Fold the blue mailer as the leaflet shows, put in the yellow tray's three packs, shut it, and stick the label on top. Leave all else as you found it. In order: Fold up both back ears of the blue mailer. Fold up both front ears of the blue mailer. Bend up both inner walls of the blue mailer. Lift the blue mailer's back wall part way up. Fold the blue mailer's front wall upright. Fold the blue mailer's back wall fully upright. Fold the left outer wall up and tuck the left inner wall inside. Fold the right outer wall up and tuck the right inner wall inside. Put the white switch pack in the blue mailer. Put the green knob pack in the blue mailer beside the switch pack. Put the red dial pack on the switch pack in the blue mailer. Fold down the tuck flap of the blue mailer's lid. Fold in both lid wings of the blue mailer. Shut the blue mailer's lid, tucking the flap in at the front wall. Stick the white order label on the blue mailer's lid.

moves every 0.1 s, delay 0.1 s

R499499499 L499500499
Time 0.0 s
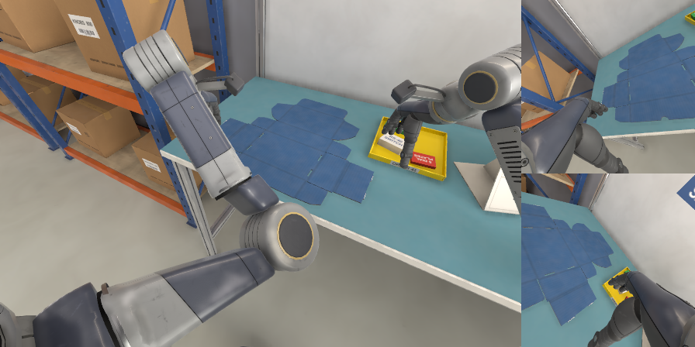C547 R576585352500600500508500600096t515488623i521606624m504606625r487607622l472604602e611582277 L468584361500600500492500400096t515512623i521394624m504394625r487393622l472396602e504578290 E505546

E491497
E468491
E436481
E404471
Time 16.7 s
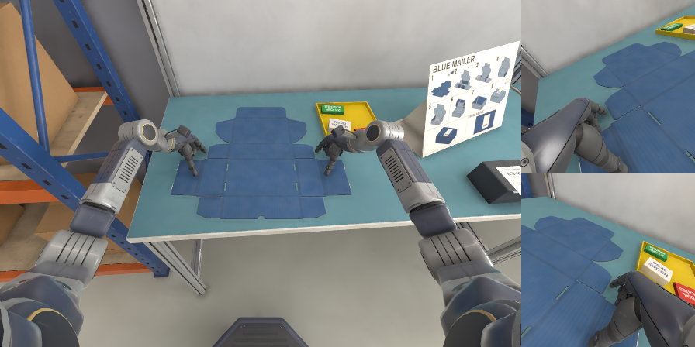C552 R551648379466593489488508599066t515492624i515602625m506544575r490540566l478539560e589608283 L446648379533594488488492401067t515509624i515398625m506456574r490460566l479461560e411610283 E500552

hold
R500500499499500500500i500499500
hold
hold
R500501498 L501500499
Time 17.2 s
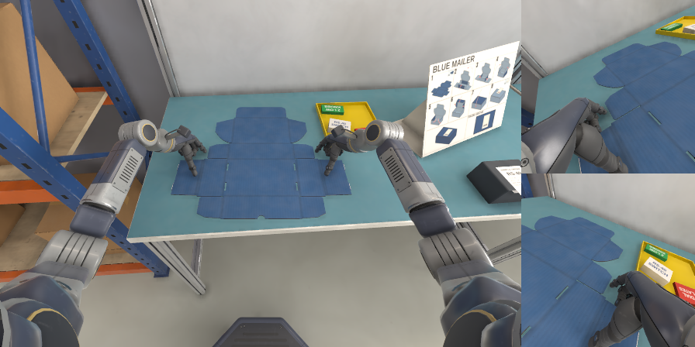C552 R551648379466593488488508599066t515492624i515603624m506544575r490540566l478539560e588608284 L446648379533594488488492401067t515509624i515398625m506456574r490460566l479461560e411610283 E500552

R500502498 L501501499
R500503499i500498501 L500502499i499500500
hold
Ri500497500
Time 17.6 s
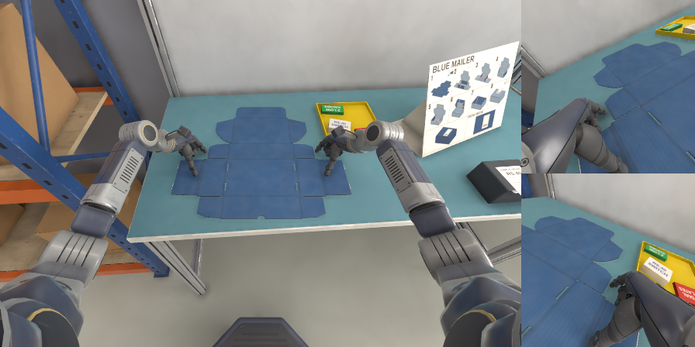C552 R551648380466593489488508599066t515492624i516603625m506544575r490540566l478539560e588609284 L446648379533594489488492401067t515509624i515398625m506456574r490460566l479461560e411610283 E500552

Ri499497500
Ri499496500
Ri499495501
Ri499493502
Ri499491502
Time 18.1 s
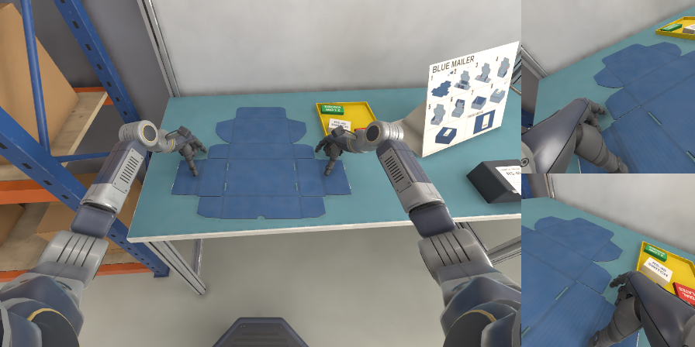C552 R551648380466593489488507599066t515492624i515602625m506544575r490540566l478539560e588609284 L446648379533594489488493401067t515509624i515398625m506456574r490460566l479461560e411610283 E500552

Ri499489503
R498502497i499488503 L502501498e498497502
R495501497i500487503 L505500498
R493501497i500488502 L507499499i500499500
R492502497 L508499499
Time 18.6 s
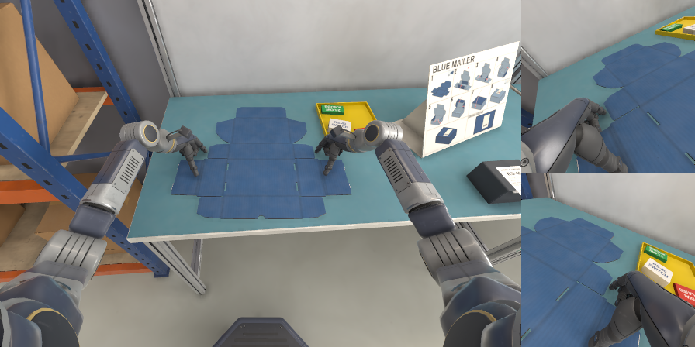C552 R550647380466594489488507599063t515492624i514595627m506544575r490540566l478539560e588609284 L448648379533594489488492401067t515509624i514398625m506456574r490460566l479461560e411610283 E500552

R493502497 L506500499
R494502497i502494501 Li502499500
R495499497i503495501 L503496498i503499500
R495494497 L503491498i504499500
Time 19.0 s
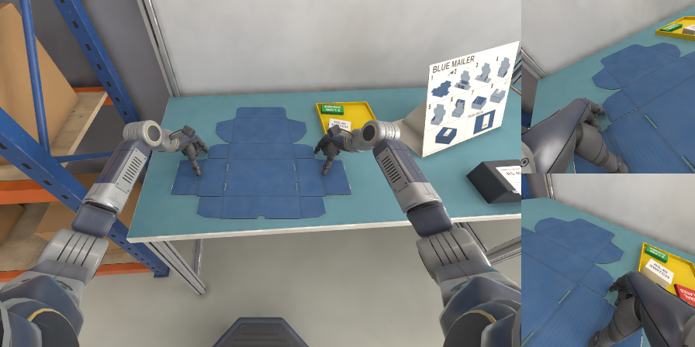C552 R549647380467594489489508599062t515492624i513593626m506544575r490540566l478539560e588609284 L449647379533594489489492401067t515509624i512398624m506456574r490460566l479461560e411610283 E500552

R494489498i504496501 L504487499
R494485498e503492506 L505486499i505500501
R492485498i505500501 L507485498i506500501
R491486498i505501500 L508486498i506501501
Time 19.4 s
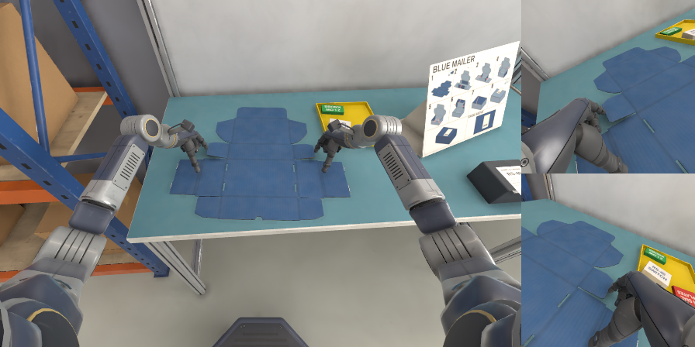C552 R548642379467594488489509599060t515492624i513590627m506543575r490540566l478539560e589607285 L450642379533594489490492401068t515509624i512396624m506456574r490460566l479461560e410608284 E500552

R490487498 L509488498i507502501
R490489498i506502500 L509491498
R499497499499498506500i506502500 L500498499499502494500i506503502
R510507499499498512500 L488507499498502488500i506503502
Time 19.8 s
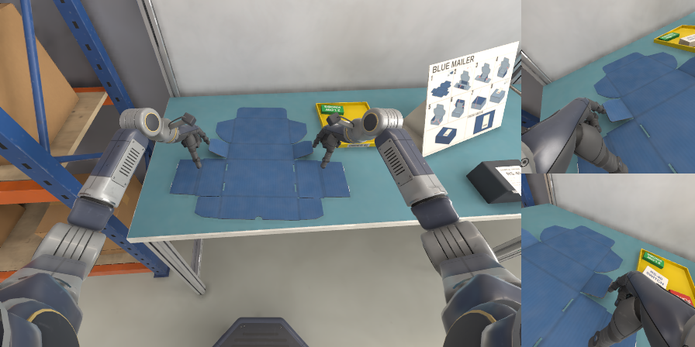C552 R547638380464592488489508599061t515492624i516591627m506543575r490540566l478539560e589606286 L451638379536593489489492401068t515509624i516396624m506456574r490460566l479461560e410607285 E500552

R514514499499498510500 L484515499499501490500i504504502
R512517499500499505500i500504500 L487517499500501496500i500502500
R506516499i496508499 L493516498i496500499
R501513498i496508498 L499513498500500500500i496498499
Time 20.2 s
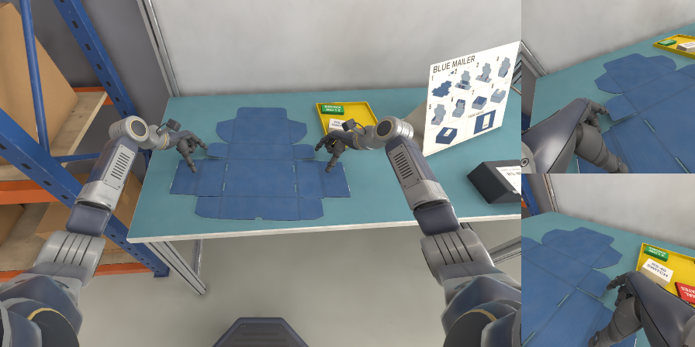C552 R551645379455588487487508599064t515492624i518597626m506543575r490540566l478539560e589609283 L446645379544589487487492401065t515509624i518402626m506456574r490460566l479461560e410610282 E500552

R495507498 L505507499
R491501499i499502499 L508501499
R492494499 L508495499
R494489499 L506490499e497496503
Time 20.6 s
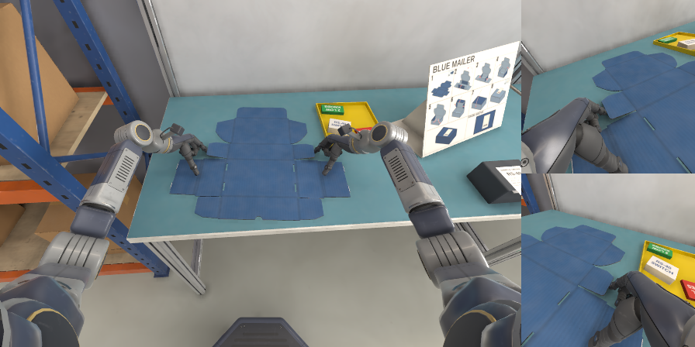C552 R549646379455588487487508599064t515492624i515598626m506543575r490540566l478539560e587609283 L449646379544589487488492401066t515509624i515399625m506456574r490460566l479461560e411610283 E500552

R493486499i500505498 L507486499
R491485499i500506498e503493506 L509484498i500498499
R489484499500498500500i501507498 L511484499500501500500
R488485499500497500500i501507498 L512485499500503500500
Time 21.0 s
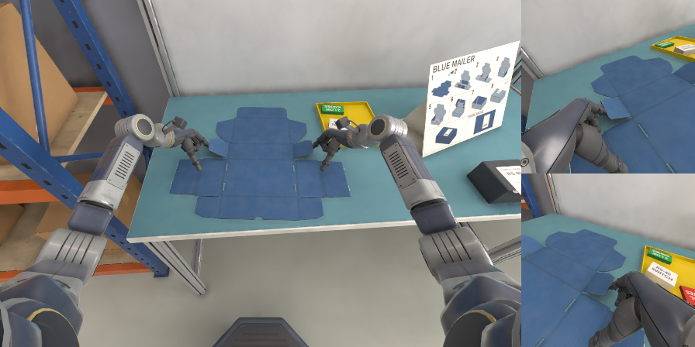C552 R545640379456589487486508599065t515492624i514600625m506543575r490540566l478539560e589607285 L452640379544589487487492401066t515509624i514400625m506456574r490460566l479461560e410608284 E500552

R485486500500496500500i502507498 L514486499500505500500i501496499
R484488500500495500500 L515488500500505500500
R490492499 L511492500500503500500i502495499
R496496499i501500500
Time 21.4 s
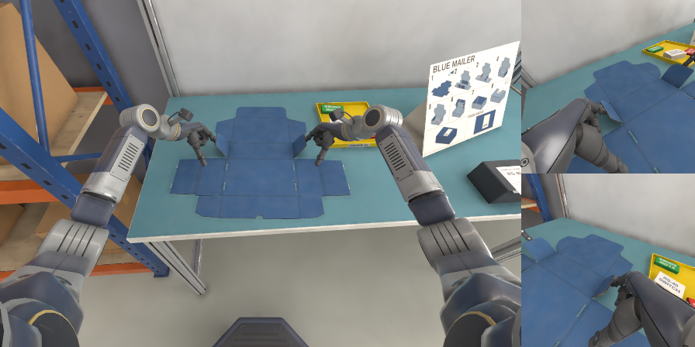C552 R540635379456589484481508598068t515492624i515606624m506543575r490540566l478539560e588605288 L458635379543589485482492402067t515509624i515397625m506456574r490460566l479461560e411606287 E500552

R499499499500499500500 L500499498500501499500
Ri501498500 L500499498
Ri500498501
Ri500498501
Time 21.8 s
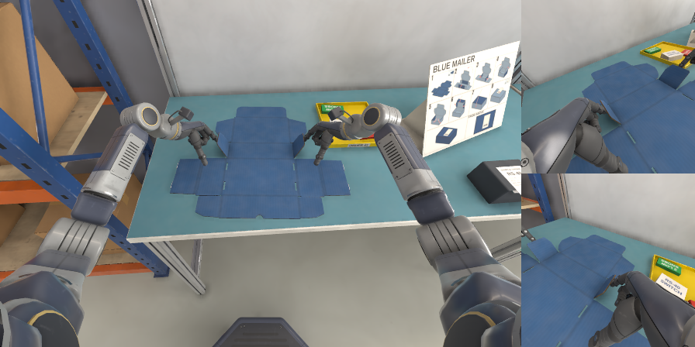C552 R539635379457589484480508598067t515492624i516604624m506543575r490540566l478539560e587605288 L458635379544589484481492402067t515509624i516397625m506456574r490460566l479461560e411606287 E500552

R501499498i500498501 Li500499500
hold
R497498499i500498501 L503498499501501501500
R489496499500497498500 L510496499501503502500i500501500
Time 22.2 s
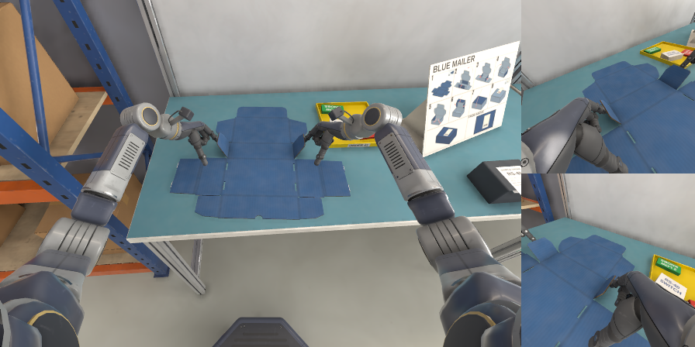C552 R539635379457589484480508598066t515492624i515602625m506543575r490540566l478539560e587605288 L458635379543589484480492402068t515509624i515397624m506456574r490460566l479461560e412606288 E500552

R483494500501495497500 L516494500501505503500
R481496500501494497500 L519496500501505503500
R481499500501494496500 L519499500501505504500
R481501499501494496500 L519501499501506504500
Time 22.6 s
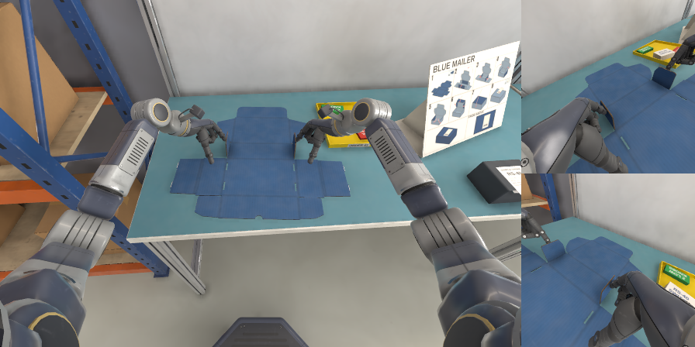C552 R531634380463591481473508596066t515492624i515602625m506543575r490540566l478539560e584602292 L466634379537591482474492404067t515509624i515398625m506456574r490460566l479461560e414604291 E500552

R482503499501495497500 L518503499501506504500
R483506499501495497500 L517506500501505503500
R484509500502494496500i501500500 L516509500501505503500e507495508
R486510500502495496500 L514511499501505503500
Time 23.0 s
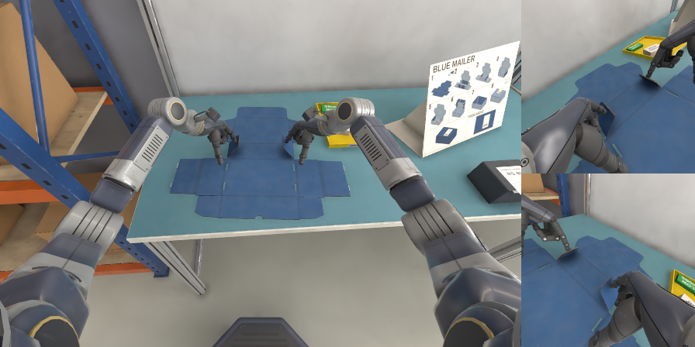C552 R524636380470593480465508593066t515492624i515601625m506543575r490540566l478539560e581601295 L473637380530593481466492406067t515509624i515398625m506456574r490460566l479461560e417602295 E500552

R489511499501496497500i501501500 L511511499501505503500
R491512499501496498500 L509512499501504503500
R493513499501497498500 L507512500501503502500
R494512499e496499503 L505512499
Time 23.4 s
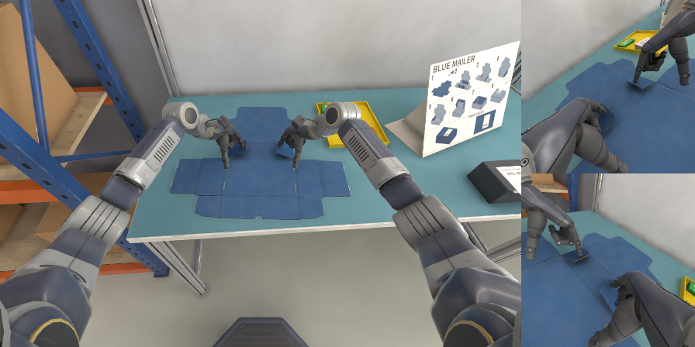C552 R520642380474595480460508591066t515492624i516602625m506543575r490540566l478539560e578602297 L477642380525595480460491409067t515509624i515398625m506456574r490460566l479461560e420602296 E500552

R496509499 L504509498i501501500
Li501502500
Li501503501
R500499498 L500500499i500504501
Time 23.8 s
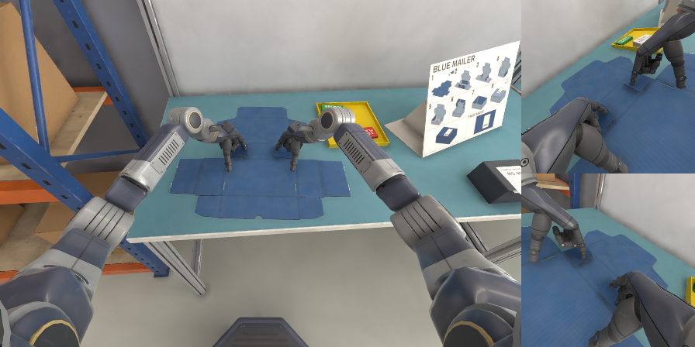C552 R519644380475595480460508591066t515492624i516602625m506543575r490540566l478539560e577602297 L478645380525595480460491409066t515509624i516399625m506456574r490460566l479461560e421603296 E500552

L500500499i500505502
R500500499i499500500 Li500506501
R500498499 L499497498i500506501
R501492499 L498492498i499505501
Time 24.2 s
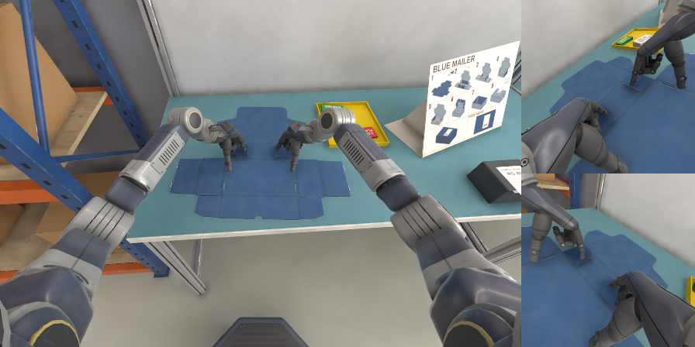C552 R519644380475595480460508591066t515492624i515602625m506543575r490540566l478539560e577602297 L478644380525595480460491409063t515509624i516405626m506456574r490460566l479461560e421603296 E500552

R503484499 L497485499i499503501
R506475498 L494475498500499500500i499503501
R510468496500502501500 L490467496500497500500
R516465492499506501500 L485464493500494499500i500495499
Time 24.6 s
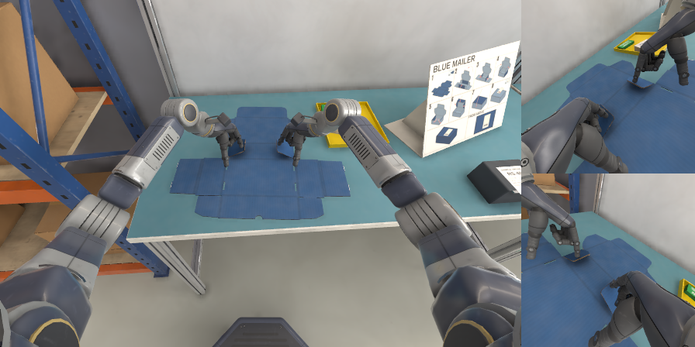C552 R522634380474595481461508592066t515492624i515602625m506543575r490540566l478539560e580600297 L475634379526595481462492408062t515509624i515408627m506456574r490460566l479461560e418601296 E500552

R520466489499509501500 L481467489500492498500i500491498e483495494
R522471487499510502500 L478472487499490498500i500491498
R520478488499510502500 L479478488499490499500
R514486491500508501500e512499493 L486485491500492499500
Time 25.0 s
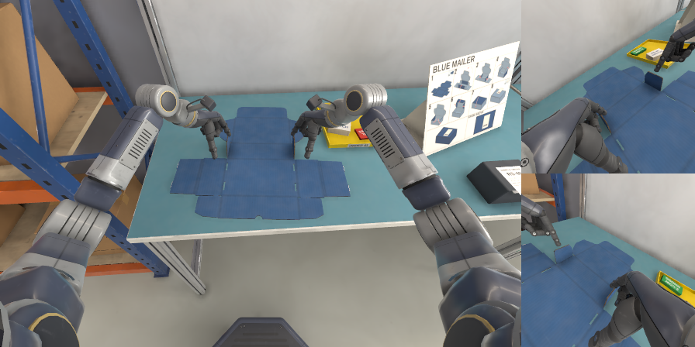C552 R531622375469594484475508597066t515492624i515602625m506543575r490540566l478539560e587600293 L467622375531594485476492403067t515509624i515399625m506456574r490460566l479461560e411601292 E500552

R509492494500505500500 L492492494500495499500
L496497497
L499499499
hold
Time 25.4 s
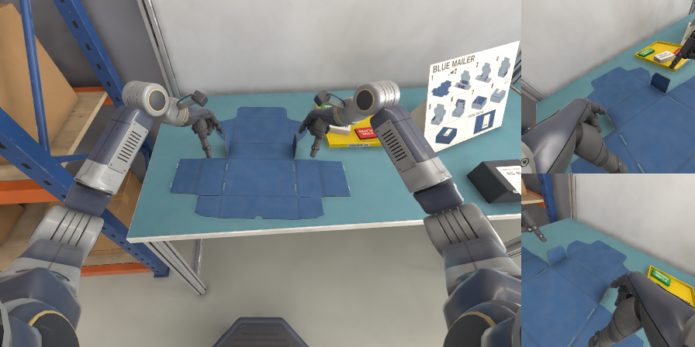C552 R533620374468594485480508598066t515492624i515602625m506543575r490540566l478539560e590599292 L464620374532594486480492402067t515509624i515398625m506456574r490460566l479461560e409601291 E500552

R500499499
hold
hold
R500498498
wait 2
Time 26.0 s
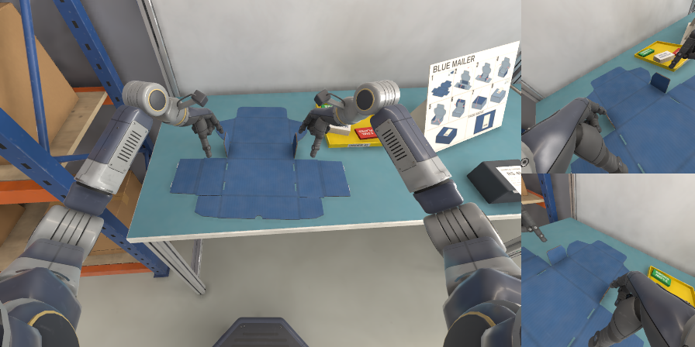C552 R533619374468594485479508598066t515492624i515602625m506543575r490540566l478539560e590599292 L464620373532594486480492402067t515509624i515398625m506456574r490460566l479461560e410601291 E500552

hold
R502501492 L497500493
R505503484500501501500 L494502485
R509506473 L489505475500499500500
